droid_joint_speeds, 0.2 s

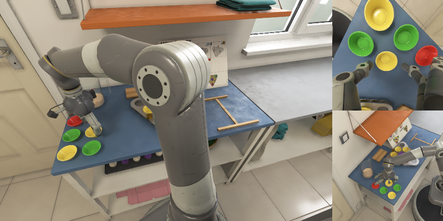R joints 14 15 39 96 -35 84 -15, 551 167 818, 4 1 -100, 95 32 4, 77, tips 0 -52 176, 30 119 162, 0 49 178, -30 124 157. Torso joints 423. Base. Head -31 42. Camera 11 114 1299, 63 -38 -67, -52 -86 0

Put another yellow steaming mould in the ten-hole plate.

[0.01, 0.02, -0.01, 0.15, 0.06, -0.20, 0.08, 0.49, 0.000, 0.000, 0.000, 0.000, 0.000, 0.000, 0.000, 0.000, 0.000, 0.000, 0.000, 0.000, 0.000, 0.000, 0.000, 0.00, 0.00, 0.00]
